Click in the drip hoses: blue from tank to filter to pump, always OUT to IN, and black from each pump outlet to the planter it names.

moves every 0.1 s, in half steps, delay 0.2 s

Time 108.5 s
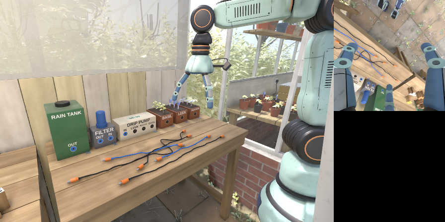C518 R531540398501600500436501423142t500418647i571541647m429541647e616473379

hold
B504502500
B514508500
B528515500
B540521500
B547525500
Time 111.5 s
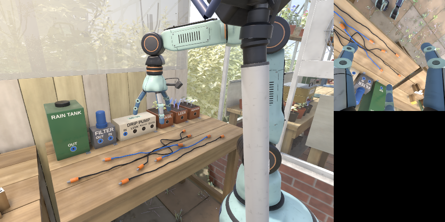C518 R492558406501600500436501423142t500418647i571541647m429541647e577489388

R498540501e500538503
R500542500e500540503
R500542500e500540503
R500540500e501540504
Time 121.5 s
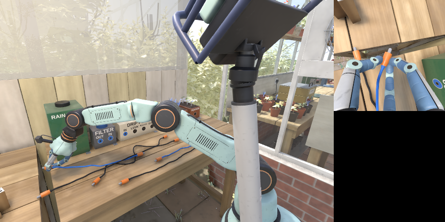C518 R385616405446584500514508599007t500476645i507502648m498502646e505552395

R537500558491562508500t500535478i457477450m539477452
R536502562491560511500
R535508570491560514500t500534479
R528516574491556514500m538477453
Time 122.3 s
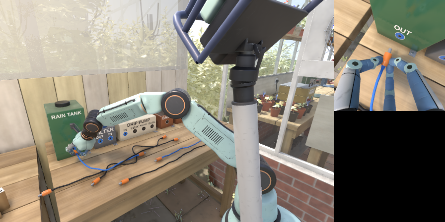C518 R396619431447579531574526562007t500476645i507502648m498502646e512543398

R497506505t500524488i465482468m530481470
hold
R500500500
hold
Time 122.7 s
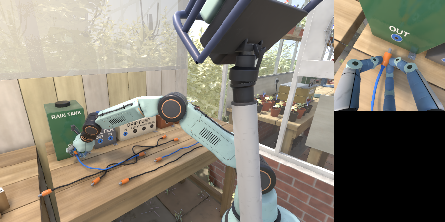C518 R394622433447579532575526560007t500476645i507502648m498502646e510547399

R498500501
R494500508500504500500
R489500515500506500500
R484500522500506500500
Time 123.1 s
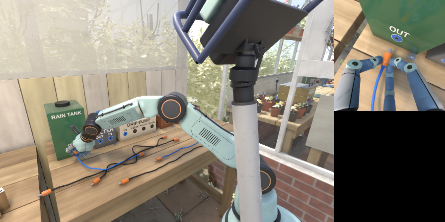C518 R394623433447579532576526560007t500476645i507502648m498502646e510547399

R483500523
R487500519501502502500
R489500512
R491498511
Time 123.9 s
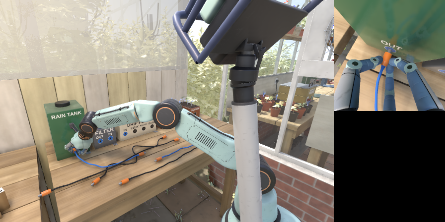C518 R389623440448578535578526557007t500476645i507502648m498502646e505555401

R495500507t500532482i459478456m537478458
Rt500534478i457477450m539477452
hold
Rt500534479
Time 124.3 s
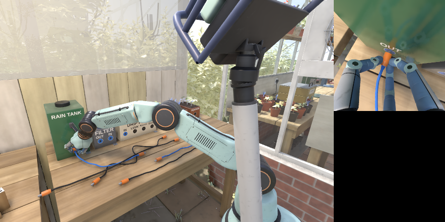C518 R388623441448578535578526557007t500476645i507502648m498502646e504556401

R495500507498500504500
R492502512497500505500
R491502514492500509500
R489504515489500515500
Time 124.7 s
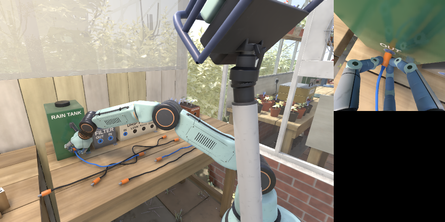C518 R388623441447578534577528557007t500477645i507503647m498503646e504556402

R490504516487500519500
R489504518486500520500
R492506515483500520500
R492506515484500522500
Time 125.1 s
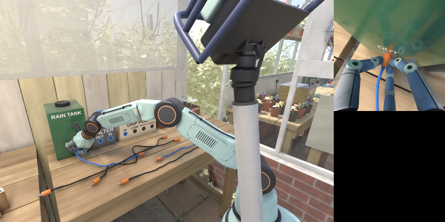C518 R387623442439575527574540554007t500477645i507503647m498503646e506554404

R492504515489502515500
R492502515
hold
hold
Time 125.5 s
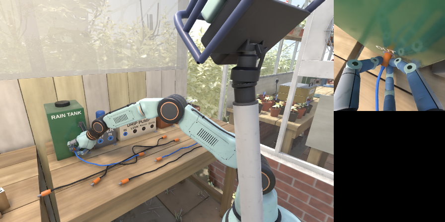C518 R387624442431570520568553550007t500476645i506502647m498502646e509551407

R495502510
R501500504
R503500500
R506500498
hold
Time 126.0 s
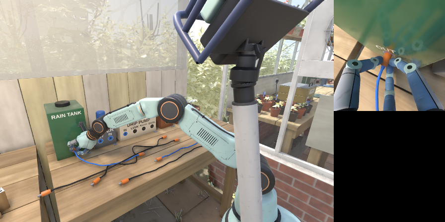C518 R387624442431569521568553550007t500476645i507502647m498502646e510550406

hold
Rt500517491i468484471m527483473
Rt500481499i500502499m495502500
Rt500479499m495502501
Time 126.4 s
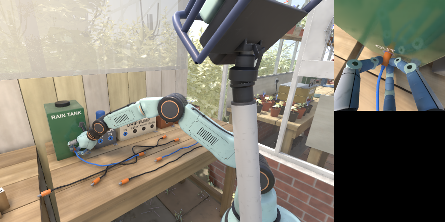C518 R388624442431569521568553550007t500476645i507502647m498502646e510550406

Rt500479498
Rt500494501
Rt500506502
Rt500510503
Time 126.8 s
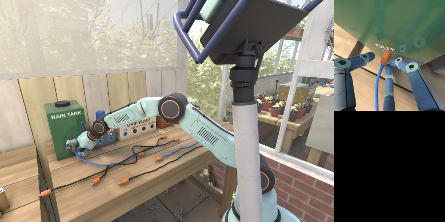C518 R388624442431569521569553550025t500454643i508504647m493504647e510550406

hold
hold
hold
hold
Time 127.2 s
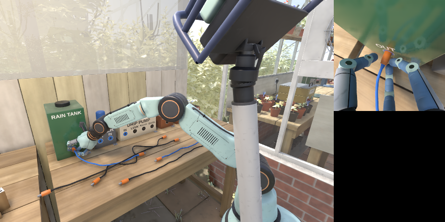C518 R388624442431569521569553550019t500464646i508504647m493504647e510550406

R517488501
R535476501502498499500
R561458494508494491500
R579450489514488482500
R581460492522480470500
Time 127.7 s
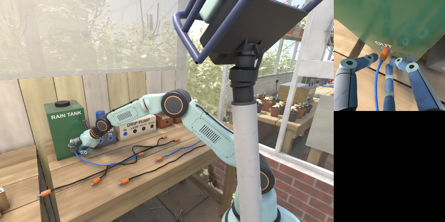C518 R396619442432571521569550552019t500464647i508504647m493504647e516542405

R578478501528472456500
R569488506530468452500
R565490507527466452500
R559494507524464452500
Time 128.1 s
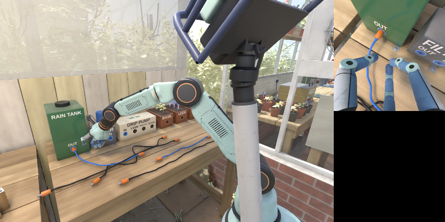C518 R411613441446581524567524570019t500464647i508504647m493504647e524534403

R555498508523462450500
R552500508520462450500
R552500508517462450500
R552498508515460450500
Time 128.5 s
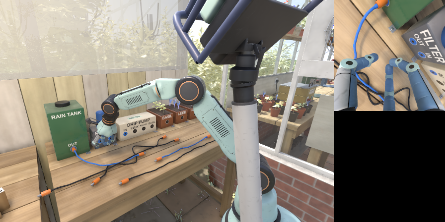C518 R424612443469591528547489588019t500464647i508504647m493504647e526532402

R553500509510460448500
R553500509508460448500
R550502509503460449500
R553500509500460449500
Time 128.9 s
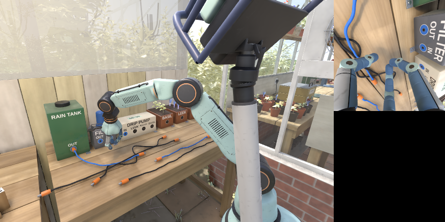C518 R438612445498595532506468595019t500464647i508504647m493504647e522534402

R556502509500460449500
R560504511496460447500
R562508510492462448500
R569520511490464450500
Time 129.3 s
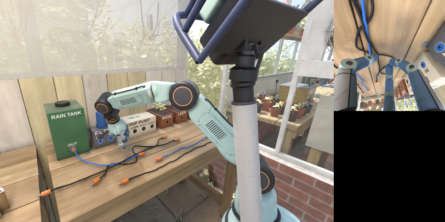C518 R451612447523591534465475590019t500464647i508504647m493504647e520537403

R570532510490466453500
R546544507492478467500
R517550504497492484500
R503540500498498494500
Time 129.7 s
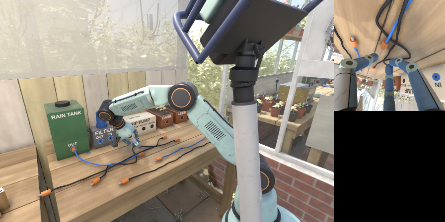C518 R464616450542583536441494580019t500464647i508504647m493504647e519538404

R500524500
R500510500500500500500
hold
hold
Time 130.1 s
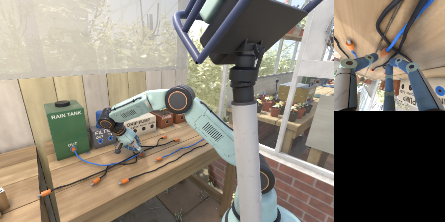C518 R466624450545582536439498579019t500464647i508504647m493504647e517541405

hold
R503506500497500505500
R506512500492498509500
R506520500494498508500
R501526502
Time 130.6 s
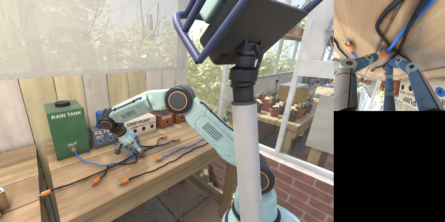C518 R466624450544583535439498579019t500464647i508504647m493504647e517541405

R498524501
R500516500
hold
R501508502
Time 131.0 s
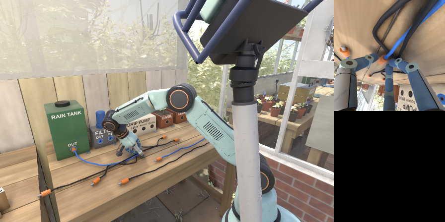C518 R466629450540585534438498579018t500464647i506503646m492504647e518540406

hold
hold
Rt500505500i499499501m507497499
hold
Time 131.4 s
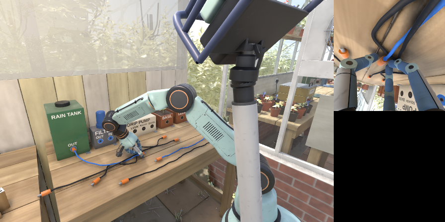C518 R466629450540585534438498579018t500464647i504503645m491504648e518540406

Rt500505500i498498501
R504508502t500505500i497498501m508497498
Rt500505500i496498500
Rt500505500i496497500m508497497
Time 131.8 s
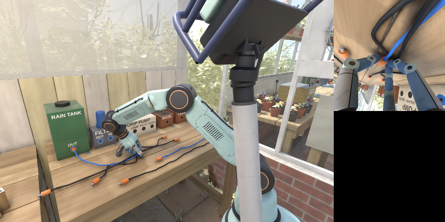C518 R466629450539586534438498579013t500470647i504503647m492503649e518540406

Rt500508498i490494494m516492491
Rt500523490i473483476m534482473
Rt500535480i461477455m546476451
Rt500537476i459476448m548475443
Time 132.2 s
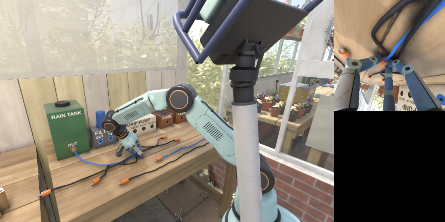C518 R466629449539586534438498579010t500473647i503502648m492502650e518540406

Rt500536477i460476450
Rt500535478m547476444
hold
hold
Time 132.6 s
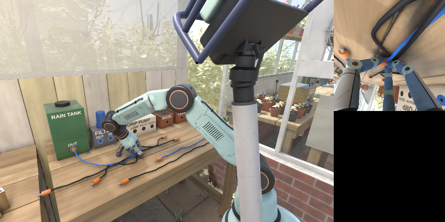C518 R466629449540585534438498579007t500476645i501502647m492502650e518540406

hold
R504488502
R501468502499498498500
R489450502493482504500
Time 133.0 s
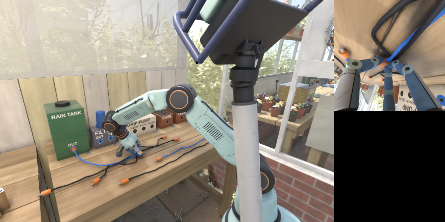C518 R466629449540585534438498579007t500476645i501502647m492502650e518540406

R474442501488462508500
R464452502488450511500
R457474503489444512500
R456486504491442511500
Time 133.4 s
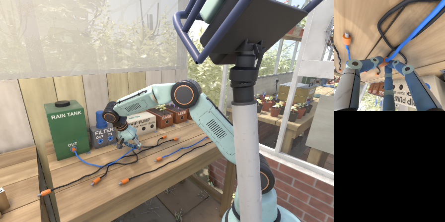C518 R462619450530589535424500565007t500476645i501502647m493502650e522536404

R457490503494442511500
R457494503498440513500
R459496504502440511500
R460498506505440512500
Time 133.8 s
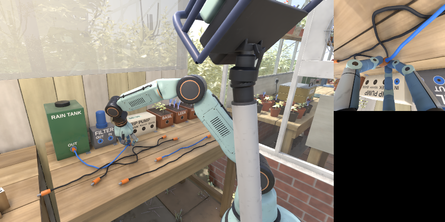C518 R451616451503593537403495522007t500476645i501502647m493502650e528530403

R460502509509440511500
R460506512512442511500
R459512514516442510500
R460518524519444510500
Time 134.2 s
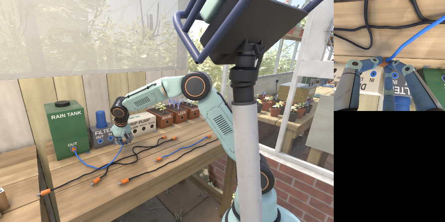C518 R441616453479590539404487476007t500476645i501502647m493502650e531528403

R461528532521446508500
R468532533517462507500
R474532534510478505500
R481524524505492503500
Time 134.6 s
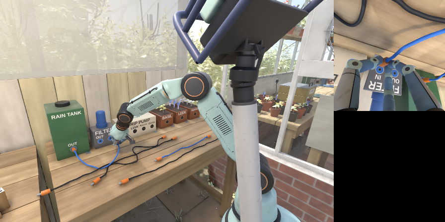C518 R433621458461583539419488443007t500476645i501502647m493502650e531528405

R489514515
R495506507500500500500
hold
hold
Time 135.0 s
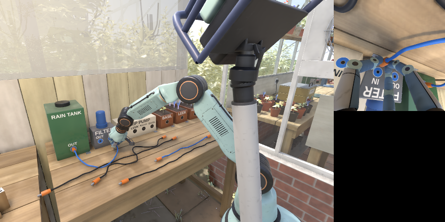C518 R429625462457581539422488438007t500476645i501502647m493502650e527532408

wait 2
R495490504503496503500
R488482511504492505500
R485482516503492503500
R483486517
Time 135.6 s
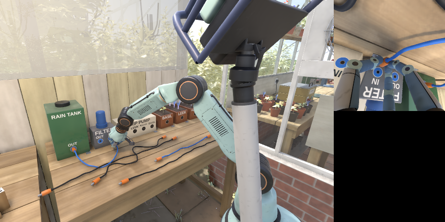C518 R429624463456581539423488437007t500476645i501502647m493502650e528532408

R486492515
R489496512
R492500512
R494500511
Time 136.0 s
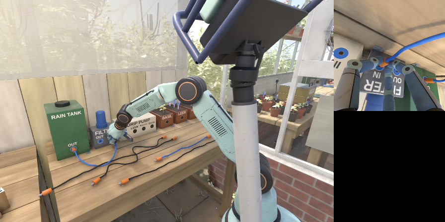C518 R425621466453580538426488434007t500476645i501502647m493502650e527534410

R492500509
R492500509
R494500508
R495500507
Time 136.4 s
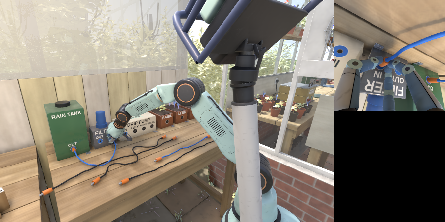C518 R423621468453580538426488434006t500476645i501502647m493502650e525536411

Rm547475444
hold
hold
R494500508503500497500
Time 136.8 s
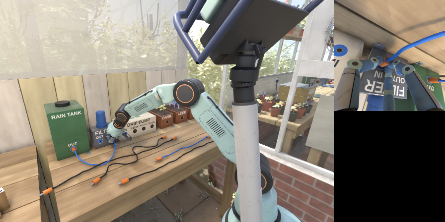C518 R423621469454580538426488434006t500476645i501502647m493502650e525536411

R491502511506500495500
R489504512509500492500
R486502515511498488500
R486502515514498485500
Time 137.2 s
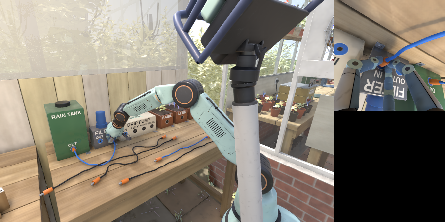C518 R423621469456580540425492434006t500476645i502502647m493502650e524537411

R485506513515500481500
R486504512517500480500
R486506512518500481500
R488504513514500488500
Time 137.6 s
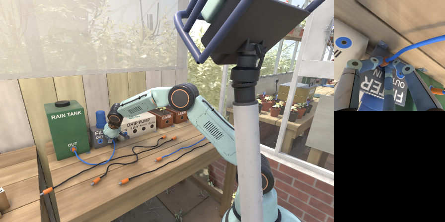C518 R422622470466581548425508434006t500476645i502502647m493502649e520540410

hold
hold
R494502508
R498502501
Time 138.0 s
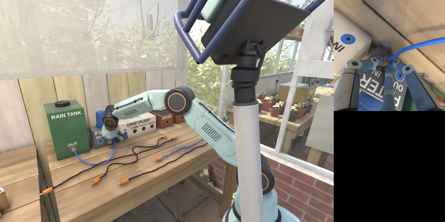C518 R422622470473580553426518435006t500476645i502502647m494502649e516543409

R502502499
R503500495
hold
R503500497
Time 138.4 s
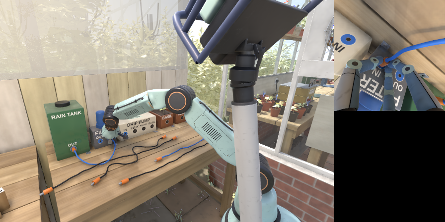C518 R422622469472580553426518435006t500476645i501502647m493502650e517542408

hold
R503500497500500500500
Rt500517491i470482470m537481465
Rt500482500i504501499m504500496
Rt500479499i505502500m499503498
Rt500479498i505503500m501503497
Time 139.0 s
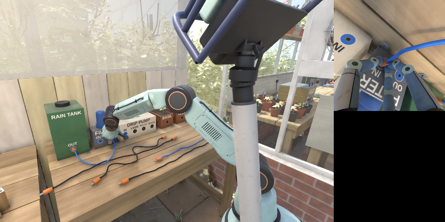C518 R422622469472580553427518434007t500476645i501502647m493502650e517542408

Rt500494500
Rt500505502
Rt500509503
Rt500507502
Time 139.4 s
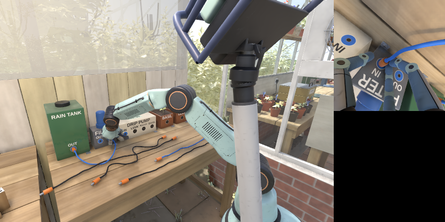C518 R422622469472580553426518435025t500454643i507504647m492504647e518542408

hold
hold
hold
R499484487
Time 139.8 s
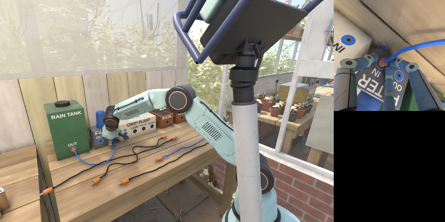C518 R422622469472580553426518435019t500464646i507504647m493504647e517542408

R502466472498502501500
R520446453491506505500
R539438442482512510500
R563450447471524518500
